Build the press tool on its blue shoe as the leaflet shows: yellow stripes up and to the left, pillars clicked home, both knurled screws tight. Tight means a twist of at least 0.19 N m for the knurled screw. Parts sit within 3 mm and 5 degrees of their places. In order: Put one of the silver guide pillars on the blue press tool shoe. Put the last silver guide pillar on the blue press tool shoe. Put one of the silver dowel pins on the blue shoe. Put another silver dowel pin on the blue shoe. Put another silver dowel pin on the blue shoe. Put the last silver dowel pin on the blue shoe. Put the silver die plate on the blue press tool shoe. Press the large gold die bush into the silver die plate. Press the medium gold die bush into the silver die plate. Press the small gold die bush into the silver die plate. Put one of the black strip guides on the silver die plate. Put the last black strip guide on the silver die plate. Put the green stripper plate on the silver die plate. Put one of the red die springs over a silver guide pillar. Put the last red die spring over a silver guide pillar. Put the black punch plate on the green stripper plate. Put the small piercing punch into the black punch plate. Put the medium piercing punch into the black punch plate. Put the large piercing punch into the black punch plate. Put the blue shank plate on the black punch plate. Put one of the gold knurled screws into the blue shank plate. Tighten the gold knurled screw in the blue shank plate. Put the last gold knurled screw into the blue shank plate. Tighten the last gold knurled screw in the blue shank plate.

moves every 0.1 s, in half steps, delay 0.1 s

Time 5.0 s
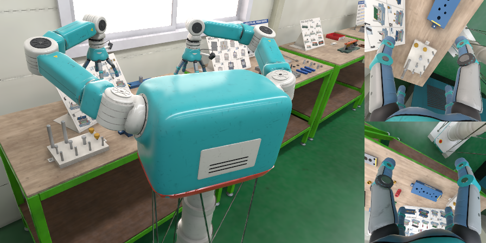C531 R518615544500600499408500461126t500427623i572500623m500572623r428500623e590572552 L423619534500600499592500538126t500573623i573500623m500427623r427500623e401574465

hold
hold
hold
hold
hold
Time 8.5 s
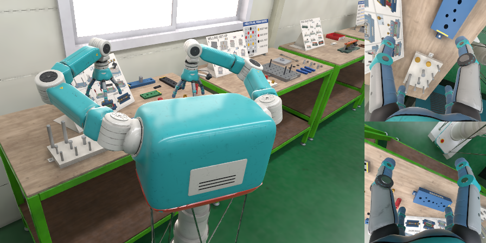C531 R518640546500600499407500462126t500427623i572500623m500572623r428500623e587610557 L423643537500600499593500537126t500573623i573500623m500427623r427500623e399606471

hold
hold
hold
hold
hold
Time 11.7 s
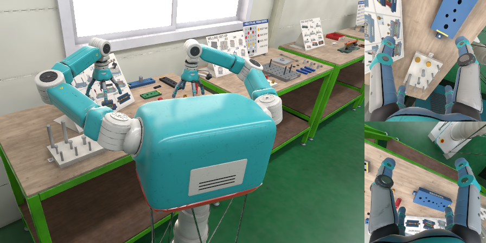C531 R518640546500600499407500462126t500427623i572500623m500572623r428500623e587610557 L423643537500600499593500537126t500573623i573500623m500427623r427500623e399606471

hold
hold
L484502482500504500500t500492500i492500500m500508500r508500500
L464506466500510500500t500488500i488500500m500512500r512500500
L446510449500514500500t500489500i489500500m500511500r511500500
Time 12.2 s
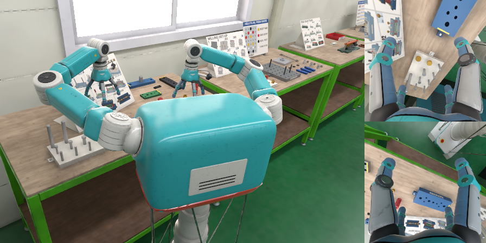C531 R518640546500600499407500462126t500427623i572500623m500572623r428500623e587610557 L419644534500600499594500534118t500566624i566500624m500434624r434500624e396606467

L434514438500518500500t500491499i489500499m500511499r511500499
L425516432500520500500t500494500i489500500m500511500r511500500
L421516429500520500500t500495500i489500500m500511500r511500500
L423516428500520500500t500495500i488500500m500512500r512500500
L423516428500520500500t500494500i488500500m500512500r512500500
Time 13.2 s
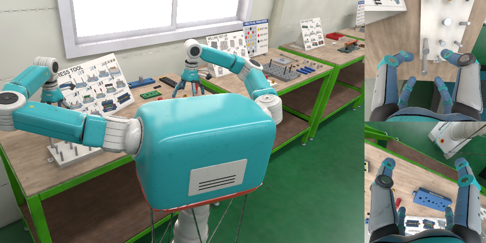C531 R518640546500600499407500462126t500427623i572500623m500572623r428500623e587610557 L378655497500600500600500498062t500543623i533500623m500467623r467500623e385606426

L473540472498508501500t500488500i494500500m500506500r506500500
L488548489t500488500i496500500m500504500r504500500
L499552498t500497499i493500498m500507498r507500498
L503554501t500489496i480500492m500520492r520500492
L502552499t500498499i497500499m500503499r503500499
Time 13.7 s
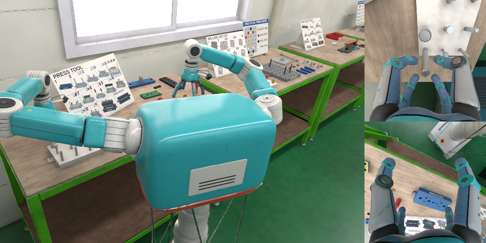C531 R518640546500600499407500462126t500427623i572500623m500572623r428500623e587610557 L375668494500600499600500494037t500529622i522500621m500478621r478500621e385609423

L501548497t500489497i489500496m500511496r511500496
L499540498t500502502i510500504m500490504r490500504
L500522500t500501502
hold
hold
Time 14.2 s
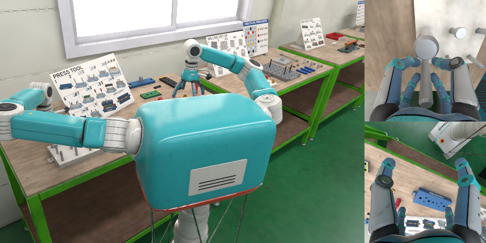C531 R518640546500600499407500462126t500427623i572500623m500572623r428500623e587610557 L375677494500600499600500494035t500525623i523500623m500477623r477500623e384612424

hold
R501498497
hold
hold
hold
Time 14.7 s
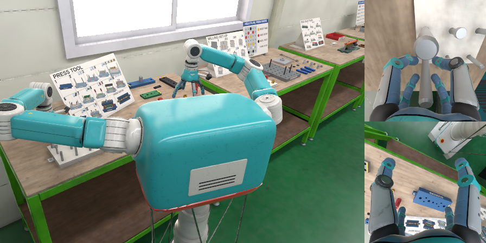C531 R518640546500600499407500462126t500427623i572500623m500572623r428500623e587610557 L375677494500600499600500494038t500526623i526500623m500474623r474500623e384612424

hold
hold
hold
hold
hold
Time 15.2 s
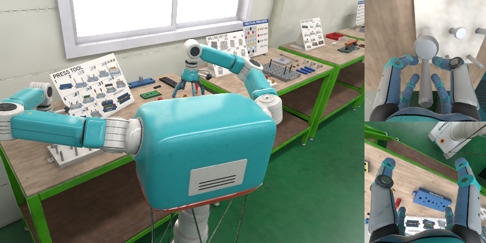C531 R518640546500600499407500462126t500427623i572500623m500572623r428500623e587610557 L375677494500600499600500494038t500526623i526500623m500474623r474500623e384612424

L502496496
hold
L501496497
hold
hold
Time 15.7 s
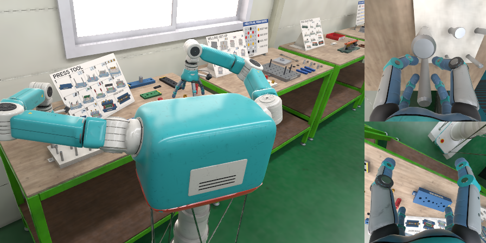C531 R518640546500600499407500462126t500427623i572500623m500572623r428500623e587610557 L375677494500600499600500494038t500526623i526500623m500474623r474500623e384612423

Lt500496500i496500500m500504500r504500500
Lt500495500i495500500m500505500r505500500
Lt500495500i495500500m500505500r505500500
Lt500495500i495500500m500505500r505500500
Lt500495500i495500500m500505500r505500500
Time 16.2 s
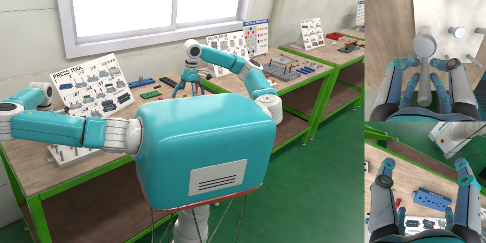C531 R518640546500600499407500462126t500427623i572500623m500572623r428500623e587610557 L375677494500600499600500494029t500521623i521500623m500479623r479500623e384612423

Lt500495500i495500500m500505500r505500500
Lt500495500i494500500m500506500r506500500
Lt500495500i494500500m500506500r506500500
Lt500495500i494500500m500506500r506500500
Lt500499500i499500500m500506500r506500500
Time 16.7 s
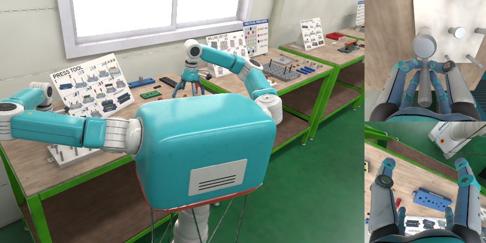C531 R518640546500600499407500462126t500427623i572500623m500572623r428500623e587610557 L375677494500600499600500494014t500513624i514500624m500486624r487500624e384612423

Lt500501499i500500499m500501499r506500499
Lt500492496i488500494m500510494r510500494
Lt500481489i473500483m500524484r523500484
Lt500477486i467500477m500529479r528500479
L502492499r527500480
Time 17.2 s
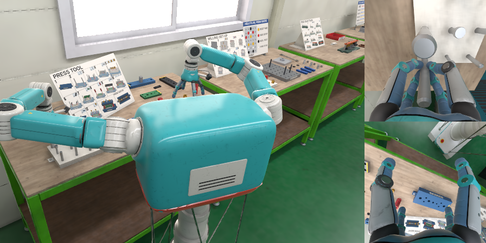C531 R518640546500600499407500462126t500427623i572500623m500572623r428500623e587610557 L375677494500600499600500494009t500512623i514500623m500489623r490500623e384612423

L502478499
L500460500
L500444500m501527481
L501432497m501527481
L501412497m501527481e505468497
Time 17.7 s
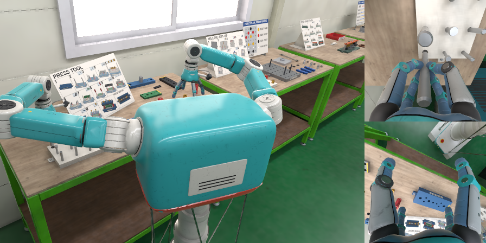C531 R518640546500600499407500462126t500427623i572500623m500572623r428500623e587610557 L375666494500600499600500494009t500512623i513500623m500490622r490500623e385609423

L503398498t500477484i466501474m501530477r529501477
L511394502t500474481i463501469m501533472r532501472
L522400505t500472479i461501465m501535469r534501469
L549418514i461501465m501535469r534501469
L575444523i461501465m501535469r534501469
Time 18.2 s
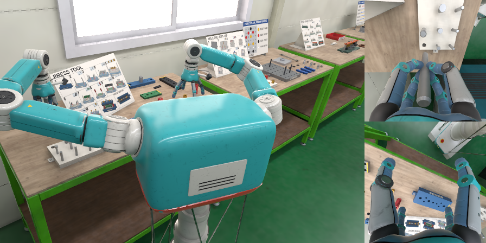C531 R518640546500600499407500462126t500427623i572500623m500572623r428500623e587610557 L380641495500600499600500494009t500512623i513500623m500490622r491500622e386602425

L592470531i461501465m501535469r534501469
L596490535i461501465m501534470r533501470
L594504539502500499500i461501465m502534470r533501470
L591510546t501472479i461501465m502534470r533501470e506508561
L586518552t501472479i461501465m502534470r533501470e510510572
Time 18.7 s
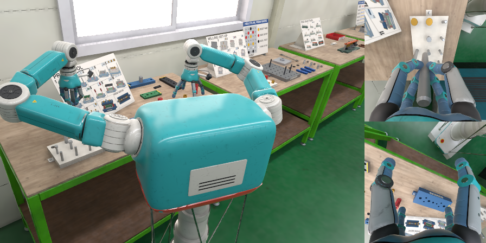C531 R518640546500600499407500462126t500427623i572500623m500572623r428500623e587610557 L403639505500600499600500494009t500512623i513500623m500490622r491500622e386603435

L583524559t501472479i461501465m502534470r533501470e514516577
L575530561t501472479i461501465m502534470r533501470
L572532563t501472479i461501465m502534470r533501470
L572534563t501472479i461501465m502534470r533501470
L572532563t501472479i461501465m502534470r533501470
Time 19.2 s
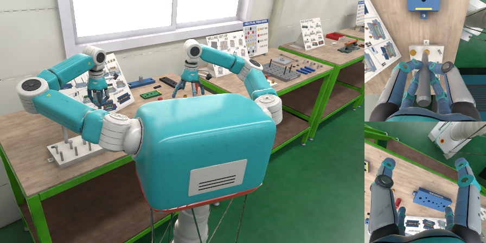C531 R518640546500600499407500462126t500427623i572500623m500572623r428500623e587610557 L426649524500600499600500494008t500512623i513500623m500490622r491500622e393609461

L572534563t501472479i461501465m502534470r533502470
L569534563t501472479i461501465m503534470r533502470
L567532559t501472478i461501464m503534470r533502470
L561530554t501472478i460502464m503534470r533502470
L543530537t501472478i460502464m503534470r533502470
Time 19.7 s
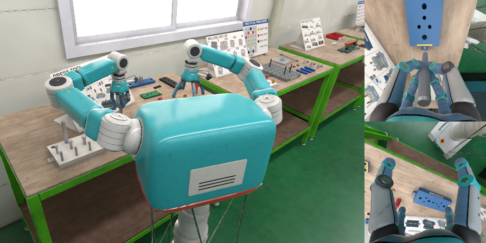C531 R518640546500600499407500462126t500427623i572500623m500572623r428500623e587610557 L444659541500600499600500494008t500512623i513500623m500490622r491500622e405614481

L525534520t501472479i460502464m503534470r533502471
L510534508t501472479i461502464m503534470r533502471
L503530501t501472479i461502464m503534470r533502471
L501516497t501472479i460502464m503534470r533502471
Lt501472479i460502464m503534471r533502471
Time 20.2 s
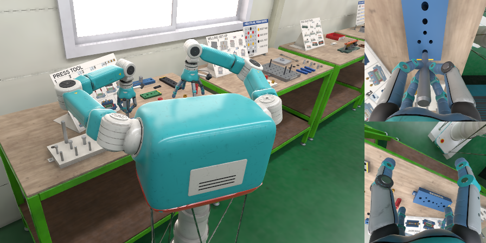C531 R518640546500600499407500462126t500427623i572500623m500572623r428500623e587610557 L447667544500600499600500494008t500512623i513500623m500490622r491500622e408618484

Lt501472479i460502464m503534471r533502471
Lt501472479i460502464m503534471r533502471
L502496499t501472479i460502464m503534471r533502471
L501500497503500498500t501472479i460502464m503534471r533502472
L501506497505500497500t501472479i460502464m503534471r532502472
L499508498t501472479i460502464m503534471r532502472
L499508498502498499500t501472479i460502464m503534471r532502472
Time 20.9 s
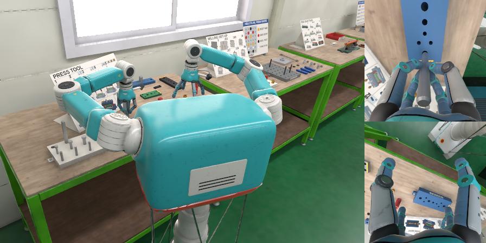C531 R518640546500600499407500462126t500427623i572500623m500572623r428500623e587610557 L447669544501600502600499494008t500512623i513500623m500490622r491500622e407620482

L501510497t501472479i460502464m503534471r532502472
L501512497t501472479i460502464m504534471r532502472
L501514497t501472479i461502464m504534471r532502472
L502518499t501472479i461502464m504534471r532502472
L502518499t501472478i460502463m504533471r532502472
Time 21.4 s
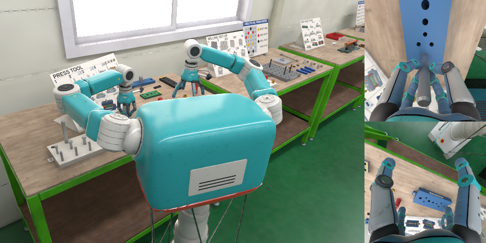C531 R518640546500600499407500462126t500427623i572500623m500572623r428500623e587610557 L447674544502600502600498495008t500512623i513500623m500490622r491500622e407623482

L501516497t501472478i460502463m504533471r532502472
L501512497t501472478i460502463m504533471r532502472
L501514497t501472479i461502464m504533472r532502473
L499520498t501472479i461502464m504533472r532503473
L499524498t501472479i461502464m504533472r531503473
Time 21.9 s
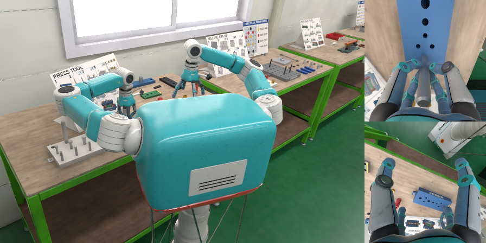C531 R519640545500600499407500462126t500427623i572500623m500572623r428500623e587610557 L447676544502600503600498495008t500512622i513500623m500490622r491500622e407624482

Lt500473479i461500466m500535468r534500468
hold
hold
L502512499
L501504497
L502496499
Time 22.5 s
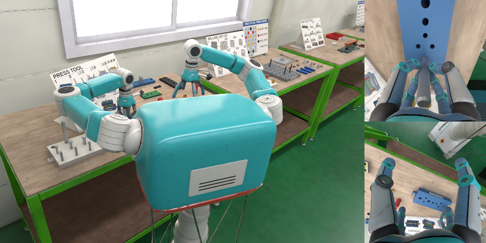C531 R518640546500600499407500462126t500427623i572500623m500572623r428500623e587610557 L447676544502600503600498495008t500512622i513500623m500490622r491500622e407624482

L502488499
L501488497
L502488499
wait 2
Lt500485491i477500486m500521487r520500487
Lt500499500i499500500m500501500r501500500
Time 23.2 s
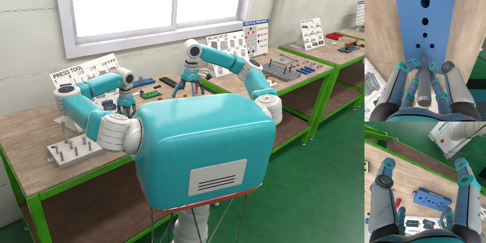C531 R518640546500600499407500462126t500427623i572500623m500572623r428500623e587610557 L447676544502600502600498495009t500512622i514500623m500490622r491500622e407624482

Lt500501500i501500500m500499500r499500500
Lt500502499i502500499m500498499r498500499
L501494497t500503499i503500499m500498499r498500499
Lt500508499i508500499m500492499r491500499
Lt500508501m500490500r489500500
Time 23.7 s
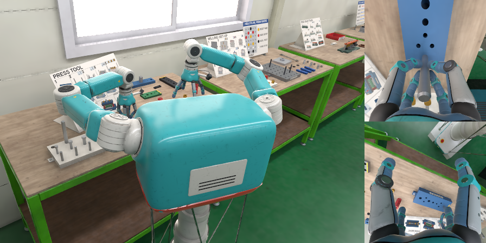C531 R518640546500600499407500462126t500427623i572500623m500572623r428500623e587610557 L447675544502600502600498495018t500517622i518500623m500486622r486500622e407623482

Li505500500m500492501r491500501
hold
hold
L501488497
L502472499
L502452499
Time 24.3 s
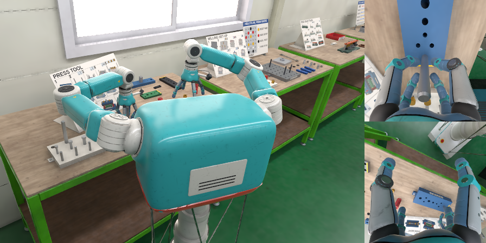C531 R518640546500600499407500462126t500427623i572500623m500572623r428500623e587610557 L447674544502600502600498495032t500523623i523500623m500478623r478500623e407622482

L501436497
L498422497
L494406494
L476410482
L447436463
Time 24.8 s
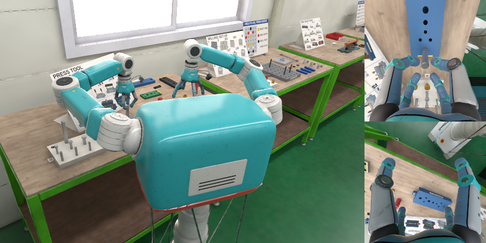C531 R518640546500600499407500462126t500427623i572500623m500572623r428500623e587610557 L446656543502600502600498495032t500523623i523500623m500478623r478500623e407613482

L422464448
L413486442498502501500
L414496441
L413496442498500501500
L412496440
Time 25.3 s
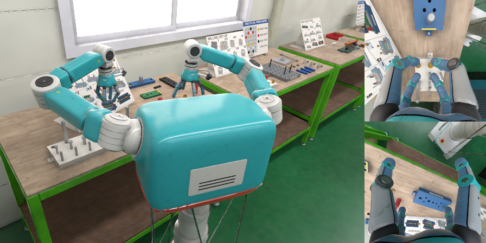C531 R518640546500600499407500462126t500427623i572500623m500572623r428500623e587610557 L426648530501600502600499494032t500523623i523500623m500478623r478500623e395609466

L411498439498500501500
L412498440
L410498441498500501500
L413500442
L419506445498500501500
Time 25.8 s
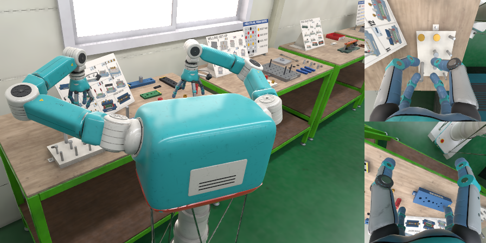C531 R518640546500600499407500462126t500427623i572500623m500572623r428500623e587610557 L400648513501600501600499494032t500523623i523500623m500478623r478500623e386607441

L433516455
L454532470498500501500
L474544481e498504478
L489550490
L498550497
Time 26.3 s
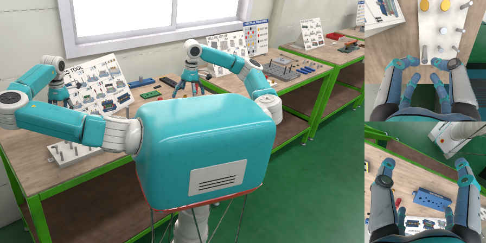C531 R518640546500600499407500462126t500427623i572500623m500572623r428500623e587610557 L386656504501600499600499494032t500523623i523500623m500478623r478500623e385608432

L501552497
L500552500
L500554500
L502550499
L502544499
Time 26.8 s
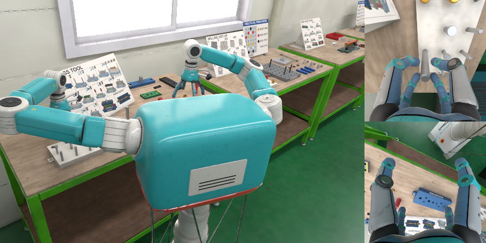C531 R518640546500600499407500462126t500427623i572500623m500572623r428500623e587610557 L386670504501600499600499494032t500523623i523500623m500478623r478500623e384613432

L501530497
hold
hold
hold
hold
L500498500
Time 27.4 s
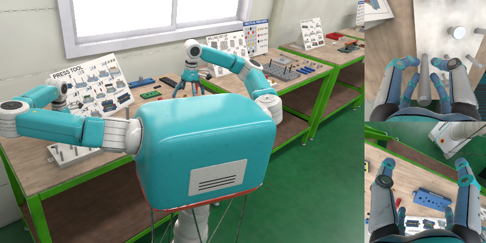C531 R518640546500600499407500462126t500427623i572500623m500572623r428500623e587610557 L386677504500600499600500494032t500523623i523500623m500478623r478500623e384615432

L501498502
L501496502
hold
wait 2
Lt500494500i495500500m500505500r505500500
hold
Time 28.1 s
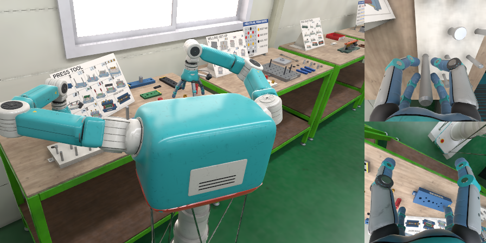C531 R518640546500600499407500462126t500427623i572500623m500572623r428500623e587610557 L386677504500600500600500494032t500523623i522500623m500478623r478500623e384615432

Lt500494500i495500500m500506500r505500500
Lt500494500i495500500m500506500r505500500
Lt500494500i495500500m500506500r505500500
Lt500494500i495500500m500506500r505500500
Lt500494500i495500500m500506500r506500500
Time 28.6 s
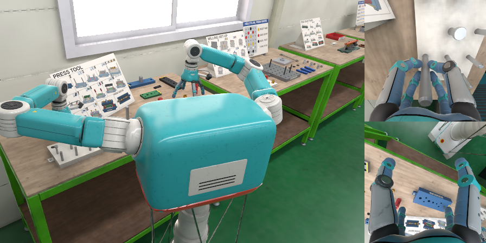C531 R518640546500600499407500462126t500427623i572500623m500572623r428500623e587610557 L386677504500600500600500494014t500513624i515500623m500486624r485500623e384615432

Lt500499499i494500500m500501499r506500500
Lt500497498i498500499m500504498r502500499
Lt500486492i483500490m500520489r517500490
Lt500476484i470500476m500533475r530500476
Lt500470477i462500465m500540463r537500465
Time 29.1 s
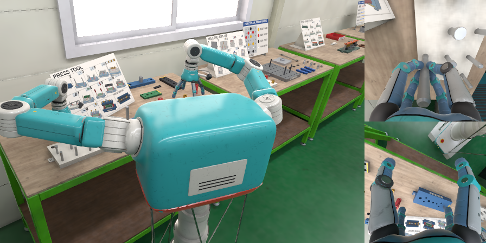C531 R518640546500600499407500462126t500427623i572500623m500572623r428500623e587610557 L386677504500600499600500494010t500511623i512500623m500487624r489500623e384615432

L502488499t500472478i463500467m500540464r536500467
L502470499r535500469
L501448497t500473479
L501430497
L502414499
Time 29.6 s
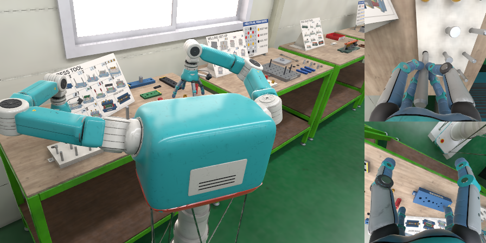C531 R518640546500600499407500462126t500427623i572500623m500572623r428500623e587610557 L386668504500600500600500494009t500510623i512500623m500487623r490500622e384612432

L501400497
L507392503
L519394511
L541412526
L563440543498500501500e512482559
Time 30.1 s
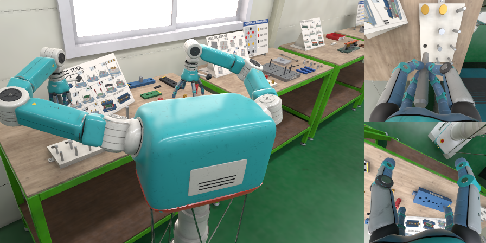C531 R518640546500600499407500462126t500427623i572500623m500572623r428500623e587610557 L390642507500600500600500494009t500510623i512500623m500487623r490500622e386605437

L579464556
L587482561e521490577
L587494561e525488572
L589496561i463499466m501540464r534499470e530494576
L589496561e535500580
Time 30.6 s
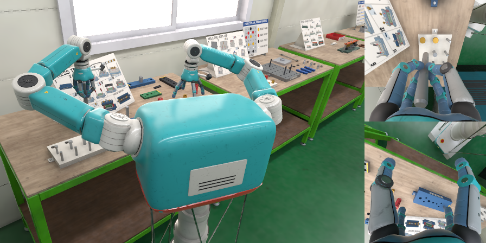C531 R518640546500600499407500462126t500427623i572500623m500572623r428500623e587610557 L413638524500600499600500495009t500510623i512500623m500487623r490500622e392602458

L589496561e542496580
L587496561e548480571
L589496561e554478570
L589494561502500499500
L589496561
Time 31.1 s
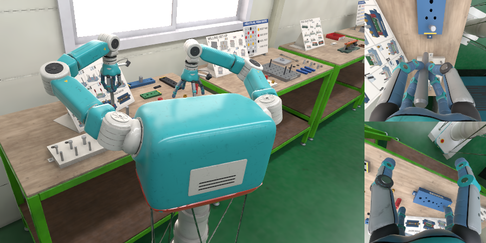C531 R518640546500600499407500462126t500427623i572500623m500572623r428500623e587610557 L434638540500600499600500495009t500510623i512500623m500487623r490500622e403599474

L587498561
L588496560t500474480i463499466m501540463r534499470
L589494561i463499466m501540463r534499470
L587496561i463499466m501540463r534499470
L584502557i463499466m501540463r534499470
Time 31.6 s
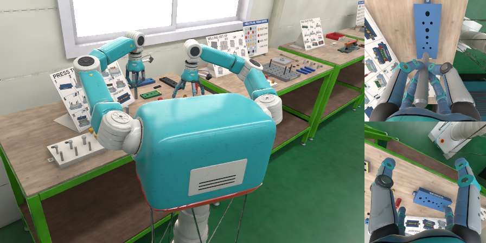C531 R518640546500600499407500462126t500427623i572500623m500572623r428500623e587610557 L460638559500600499600500495009t500510623i512500623m500487623r490500622e429598496

L580510553i463499465m501540463r534499470
L564520544i463499465m501540463r534498470
L543528530t501474480i463499465m501540463r534498470
L525532517t501474480i463498465m501540463r534498470
L516536511t501474480i463498465m501540463r534498470
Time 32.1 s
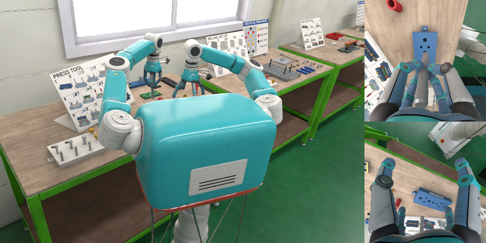C531 R518640546500600499407500462126t500427623i572500623m500572623r428500623e587610557 L475645570500600499600500495009t500510623i512500623m500487623r490500622e450601503

L510538505t501474480i463498465m501540463r534498470
L506540501t501474480i463498465m502540463r534498470
L502540499t501474480i463498465m502540463r534498470
L502540499i463498466m502540463r534498471
L502540499i463498466m502540463r534498471
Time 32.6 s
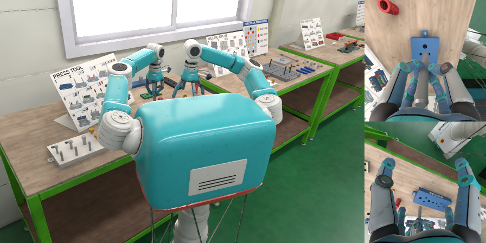C531 R518640546500600499407500462126t500427623i572500623m500572623r428500623e587610557 L477656571500600499600500495009t500510623i512500623m500487623r490500622e450607504

L502540499t501474481i463498466m502540463r534498471
L501538497t501474481i463498465m502540463r534498471
L501536497t501474481i463498465m502540463r533498471
L501526497t501474481i463498465m502540463r533498471
Lt501474481i463498465m502540463r533498471
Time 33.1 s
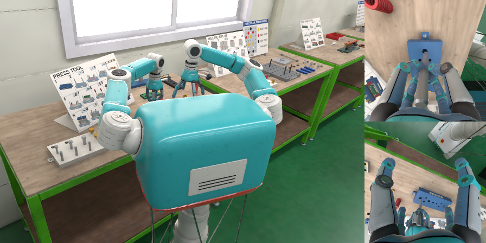C531 R518640546500600499407500462126t500427623i572500623m500572623r428500623e587610557 L477667571500600499600500495009t500510623i512500623m500487623r490500622e449613505

Lt501474481i463498465m502540463r533498471
Lt501474481i463498465m502540463r533498471
Lt501474481i463498465m502540463r533498472
Lt501474481i463498465m502540463r533498472
L502496499t501474481i463498465m502540463r533498472
